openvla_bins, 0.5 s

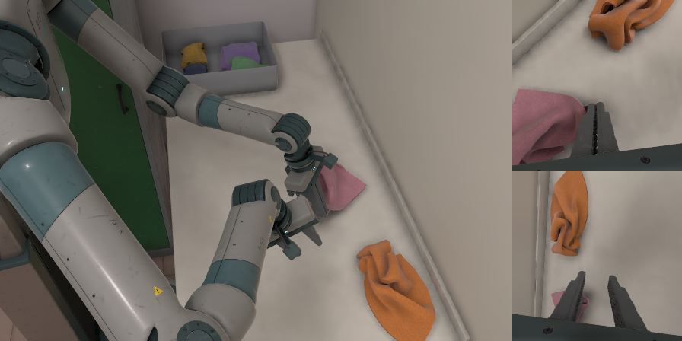R 109 159 1055, 42 40 81, -86 48 20, 40. L 166 101 1241, 34 71 62, -44 70 -56, 3. Base. Camera 1029, -1 -68 -73

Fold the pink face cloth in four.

128 128 128 128 128 128 79 112 127 125 149 174 168 0 128 128 128
